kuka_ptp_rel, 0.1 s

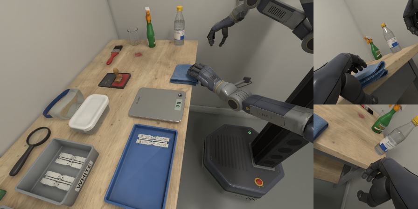R joints 19 -28 8 137 11 -72 -11, 297 -286 918, 0 0 -100, 97 -25 0, 30, tips 15 24 124, 21 70 126, 4 69 125, -13 70 122, -28 72 109. L joints -70 -24 22 91 14 19 5, 373 -47 870, 49 -61 -62, -54 35 -76, 74, tips 15 -2 125, 21 -91 125, 4 -91 125, -13 -92 122, -28 -93 108. Torso joints 646. Camera 388 559 1332, 23 -63 -74, -97 -24 -10

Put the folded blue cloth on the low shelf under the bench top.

R: GRIP(30.6)
L: PTP_REL {A1 -2.13, A2 0.65, A3 2.49, A4 -0.62, A5 -0.90, A6 -0.45, A7 1.42}
L: GRIP(73.5)
